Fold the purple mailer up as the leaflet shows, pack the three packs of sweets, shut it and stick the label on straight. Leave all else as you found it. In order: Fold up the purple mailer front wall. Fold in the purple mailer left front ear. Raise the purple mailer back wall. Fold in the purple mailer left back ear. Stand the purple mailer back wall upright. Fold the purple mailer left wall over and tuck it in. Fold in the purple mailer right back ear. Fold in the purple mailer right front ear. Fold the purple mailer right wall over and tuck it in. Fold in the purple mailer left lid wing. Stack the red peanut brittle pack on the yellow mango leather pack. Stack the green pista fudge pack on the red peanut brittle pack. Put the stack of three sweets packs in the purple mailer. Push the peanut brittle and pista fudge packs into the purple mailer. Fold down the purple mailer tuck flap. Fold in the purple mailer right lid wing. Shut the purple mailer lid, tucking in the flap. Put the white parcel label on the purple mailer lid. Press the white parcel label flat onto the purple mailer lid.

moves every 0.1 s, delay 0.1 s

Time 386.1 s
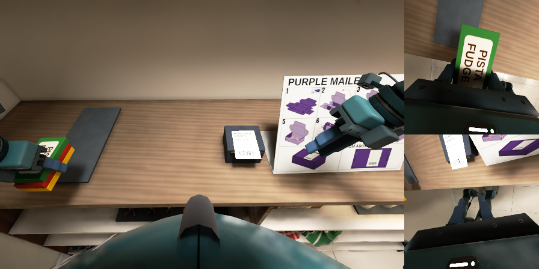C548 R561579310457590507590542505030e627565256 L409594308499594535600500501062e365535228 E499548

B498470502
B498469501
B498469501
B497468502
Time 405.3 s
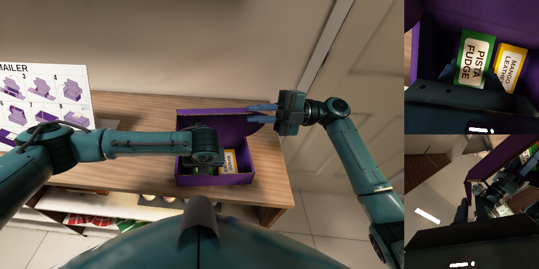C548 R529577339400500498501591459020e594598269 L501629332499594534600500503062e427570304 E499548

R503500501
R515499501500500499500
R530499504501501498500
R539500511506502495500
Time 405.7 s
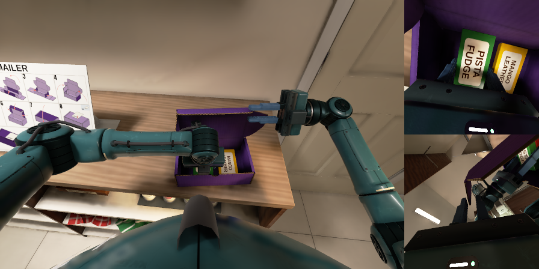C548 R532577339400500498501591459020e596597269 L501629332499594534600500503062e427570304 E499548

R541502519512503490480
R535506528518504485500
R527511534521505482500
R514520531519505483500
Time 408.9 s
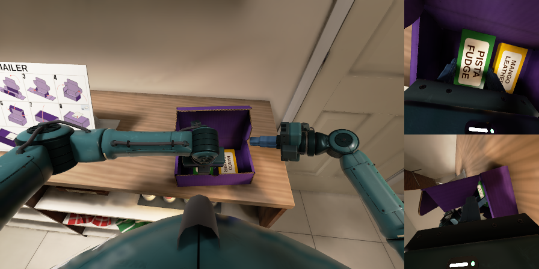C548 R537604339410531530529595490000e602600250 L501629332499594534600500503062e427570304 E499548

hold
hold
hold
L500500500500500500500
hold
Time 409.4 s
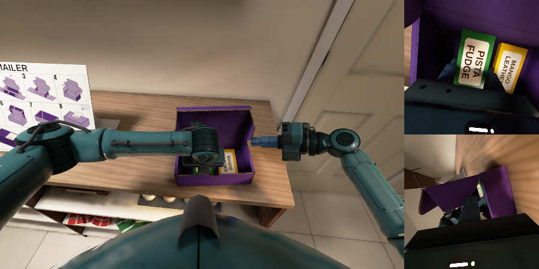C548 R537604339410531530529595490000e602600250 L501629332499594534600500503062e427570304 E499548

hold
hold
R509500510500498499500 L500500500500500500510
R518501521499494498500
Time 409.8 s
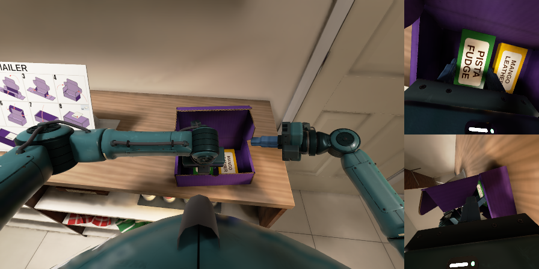C548 R537604338410531530530595490000e602600250 L501629332499594534600500503062e427570304 E499548

R517504533497488496500 L500501501
R512505541496484493500 L500499500
R501507540496483492500 L500489497
R490511532497484493500 L501477494
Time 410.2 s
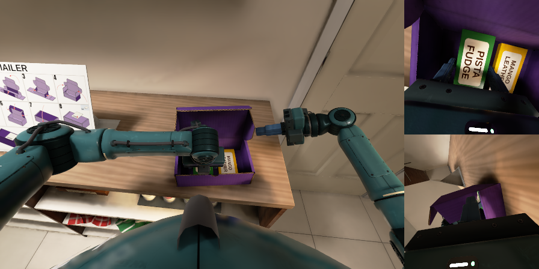C548 R543606354408538510538592493000e597590277 L501628331499594534600500503072e427569304 E499548

R479516517498489495500 L507464489
R472520503499495497500 L513456484499499500488
R471522495 L517456480498496499500e518484509
R472521493 L519459480496492497500e520483509
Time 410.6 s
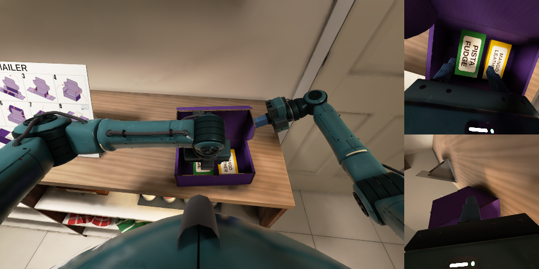C548 R535612360410544496544590497000e589587287 L504614327500594534600499503069e429565306 E499548

R477516494500500500500 L516462484492485493500e514481508
R485511496 L511465488488477489500e505480506
R493505499 L507467491486472487500e499482504
L506467493485470486500e495488502
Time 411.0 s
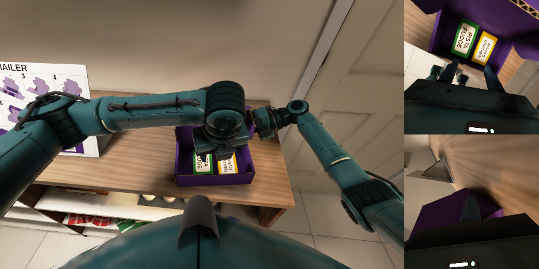C548 R525619357410544495544590497000e584591285 L511597320503597523596491526060e435557310 E499548

L505468494484470485500e490488501
L506468494484470485500e488489501
L505468496484470485500e489498499
L505470499485470486500
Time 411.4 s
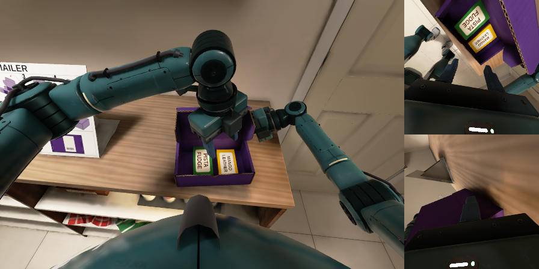C548 R525619357410544496544590497000e584592285 L513583317519598504571483568060e431551310 E499548

R500500500 L503474511485472487500
L502478525486474487500
L500483541487476488500
L498487552489477489500
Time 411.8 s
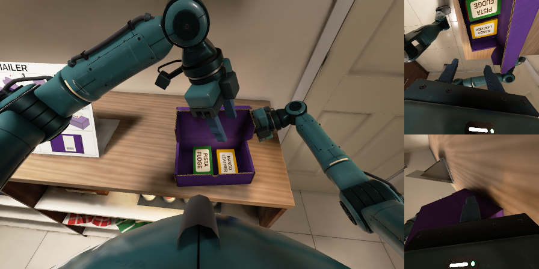C548 R525619357410544496544590497000e584592285 L514571322539592495533491594060e427553309 E499548

L499492553490479490500
L500496549492482491500
L503504538494488494500
L505512527497492496500
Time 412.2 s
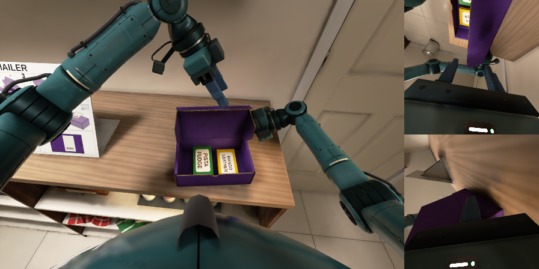C548 R525619357410544496544590497000e584592285 L514567344554584495502505600060e428553309 E499548

L506514515
L504512507
L503507503
L501502501500500500500
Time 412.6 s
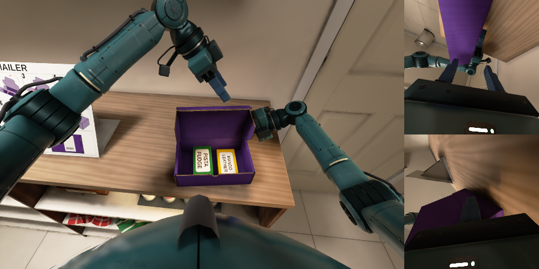C548 R525619357410544496544590497000e584592285 L516572352557582496495508600060e431555309 E499548

L500500500
hold
hold
R500500497 L502508496
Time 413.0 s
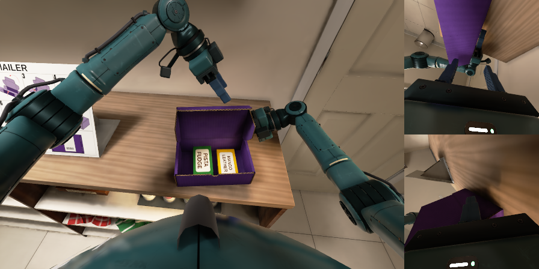C548 R525619357410544496544590497000e584592285 L516573352557582496495509600060e431555309 E499548

R499501493 L504517490500501500500
R499502492 L504523476
R499501493 L502524464
L501524466
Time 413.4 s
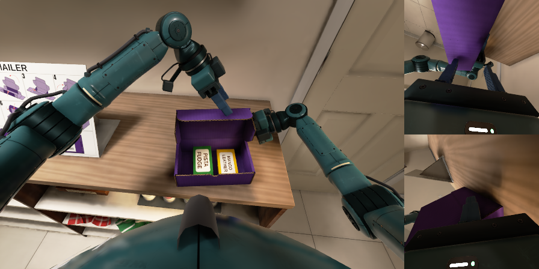C548 R525620355410544496544590497000e585593283 L517580345558582496496508600060e429560308 E499548

L501522473500500501495
R500500500 L501522478504500501500
L501522479509501501491
L500523481512501501500
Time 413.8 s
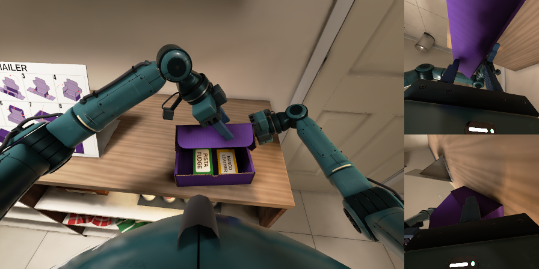C548 R524620354410544496544590497000e586594282 L518589333557582500495504600050e423569303 E499548

L500526482514500501492
L500528486518500502500
L500523492521500502496e493521484
L500517498520500501493e498525482
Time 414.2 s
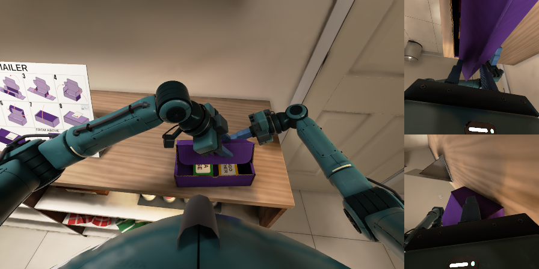C548 R524620354410544496544590497000e586594282 L518598326556580520496478597038e418575298 E499548

L500513500518500501500e501525482
L500512499515501501500e502524482
L500513496513501501500e502524480
L500509498508500501500e502515487
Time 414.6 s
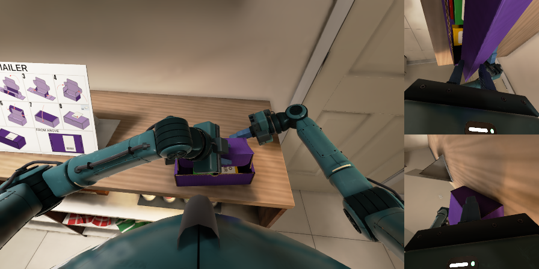C548 R524620354410544496544590497000e586594282 L518602324556573540496454589034e417586290 E499548

L500504500
hold
L500500500
hold
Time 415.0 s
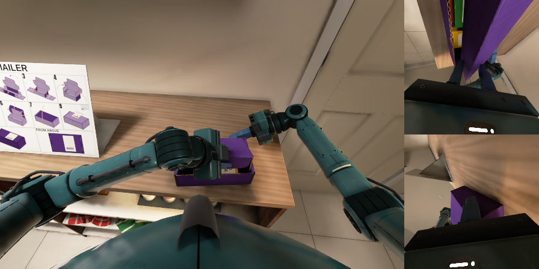C548 R524620354410544496544590497000e586594282 L518604324555571543496450587034e418590287 E499548

hold
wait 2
L500502500
L500506499
L501511497499500500516e502510490
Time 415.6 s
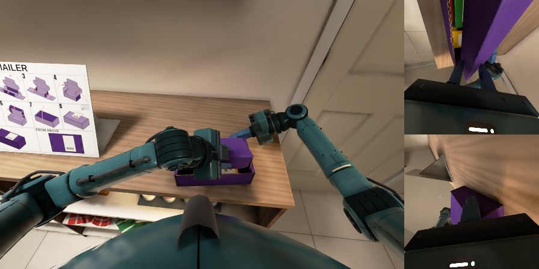C548 R524620354410544496544590497000e586594282 L518604323556571543497450586035e418590287 E499548

L501511495494500500500e506514488
L501506493489500499526e510513490
L501504491487500499500e512512491
L501504490487500500512e513512492
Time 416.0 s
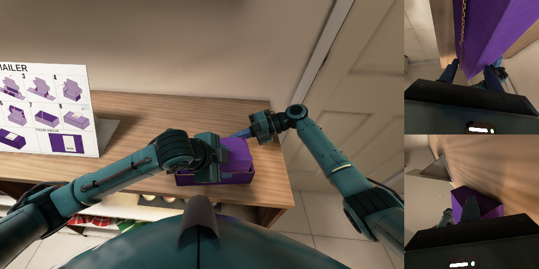C548 R524620354410544496544590497000e586594282 L518607321556575536496459591063e420594283 E499548

L501505492488500500500e509508495
L501505494491501500500
hold
L500501498
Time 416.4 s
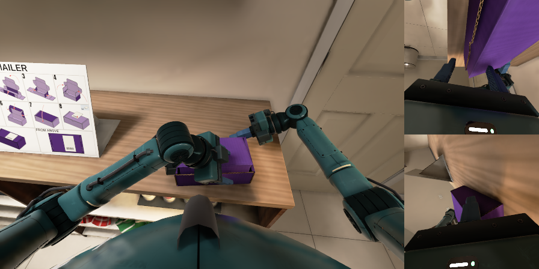C548 R524620354410544496544590497000e586594282 L518609318556579524496473596071e424597281 E499548

hold
hold
L500501500
L500503500499500500500
L500505500498499500500
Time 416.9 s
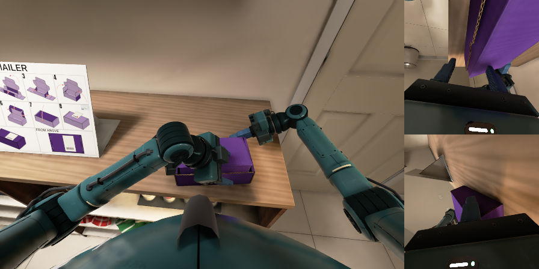C548 R524620354410544496544590497000e586594282 L518609318556579524497473596070e424598281 E499548

L500507500
L500507500499500500500
L500507500498500500500
L500507500
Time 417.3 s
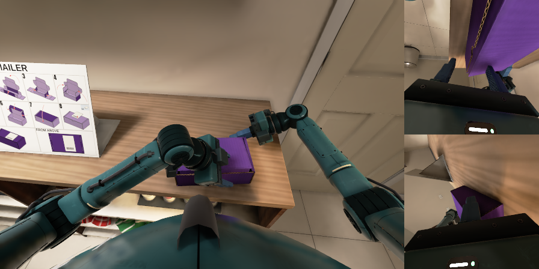C548 R524620354410544496544590497000e586594282 L518612317557579523496475597070e424598280 E499548

L500507500499500500500
L500507499499500500500
L500506499498500500500
L500506499
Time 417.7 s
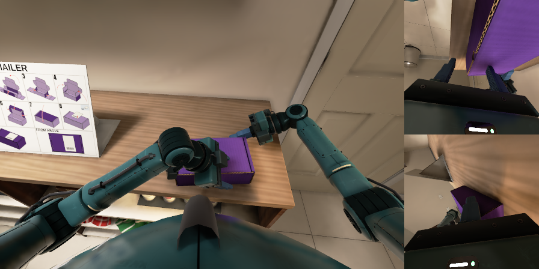C548 R524620354410544496544590497000e586594282 L518614317557580521496477597071e423599278 E499548

L500506499
L500507499498500500500
hold
L500507499498500501500
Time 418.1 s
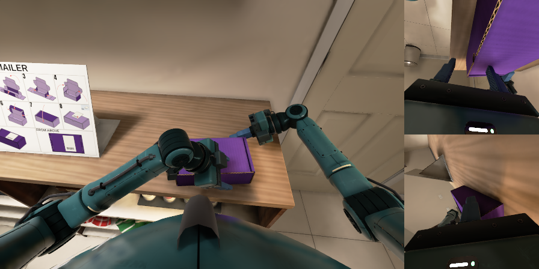C548 R524620354410544496544590497000e586594282 L518615317558579521496477597071e423600278 E499548

hold
hold
R501484502 L497492499498500501460
R504467503500500499500 L493478500498500502460
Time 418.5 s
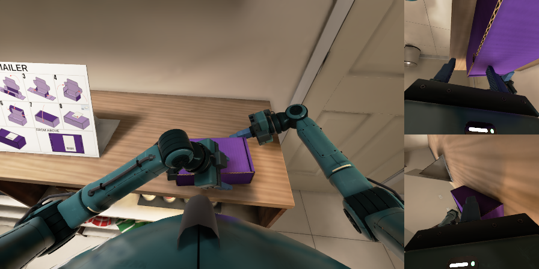C548 R524619354410544495544590496000e586594282 L518615317557579521496477597071e423600278 E499548

R510458496501500496500 L480469503502501501461
R516459485501500493500 L466473503504501502500e473486504
R525465473503500488500 L452482505506501503500e458485495
R531472463504500484500 L442490507508502503500
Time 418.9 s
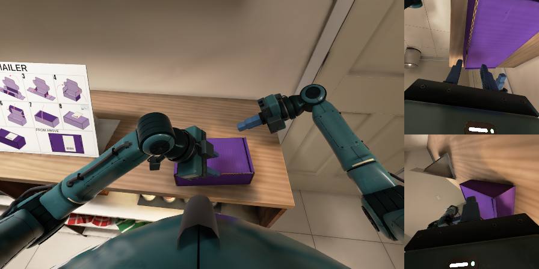C548 R530601350414551497551586498000e593590282 L507604318555580524497473596037e417595280 E499548

R534476457503500482500 L439495507509502503500
R535476455503500482500 L438495507509502504500
R535477454504500481500 L438495507509502504500
R535478455504500481500 L438495507509502503500
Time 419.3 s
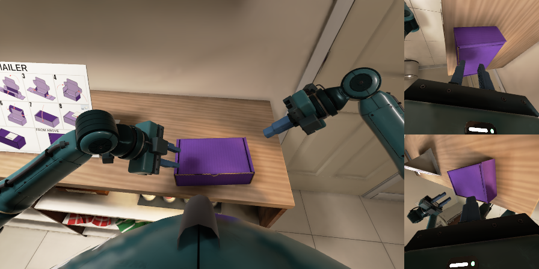C548 R545590332431573502573569502000e611582271 L480601321551579533502460592030e395588270 E499548

R534478457503500482500 L438495507509501503500e454460459
R532479460502500483500 L438495508509501504500e458452458
R524485470502500487500 L438495508509501504500
R516490480501500492500 L437496508508501503500
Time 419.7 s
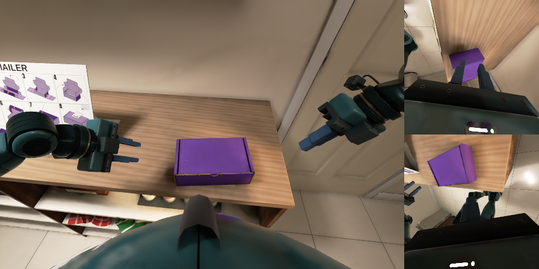C548 R560581313455589507589545505000e627565256 L449599325547576544507447584030e371565247 E499548

R508496490500500496500 L437496507508501503500
L438495508509502504500
L439494509510502504500e500417487
L438493509510500504500e505449486
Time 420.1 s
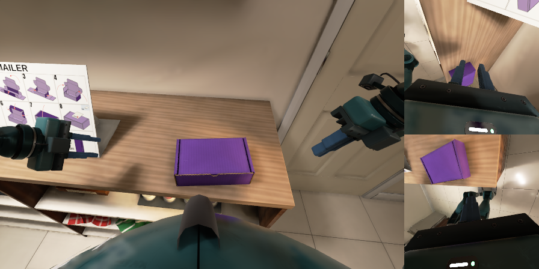C548 R562579310458590508591542505000e629563254 L426597327546573550513439578030e365537238 E499548

L436492508510500504500e503479480
L437494507510501504500e501497482
L438495507509502503500e500504487
L439495507509502504500e499509490
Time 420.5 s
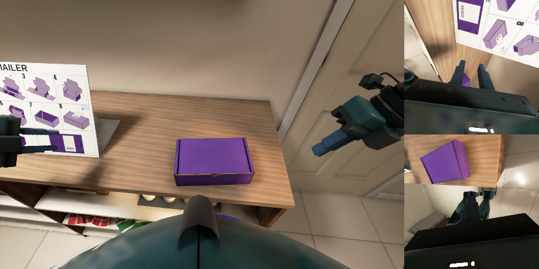C548 R562579310458590507591542505000e628563255 L398595330542568560517429568030e366523231 E499548

L439495507510502504500e498512496
L440495507509502504500
R500500500 L440496506509502504500
L444495506509502504500
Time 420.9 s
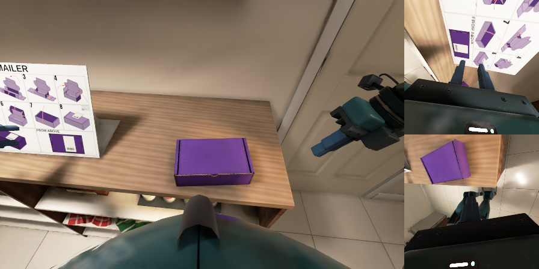C548 R562580310458590507591542505000e628563254 L371593333540562568523422558030e366529228 E499548

L457496505507501503500
L472498504504501502500
L486499502502500502500
L495499501
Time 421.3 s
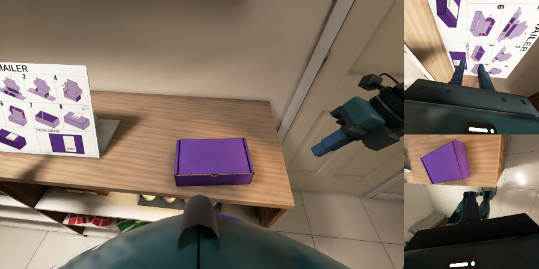C548 R562580310458590507591542505000e628563254 L354592335540557572527418550030e365534232 E499548

hold
hold
hold
B500502500
B500505499
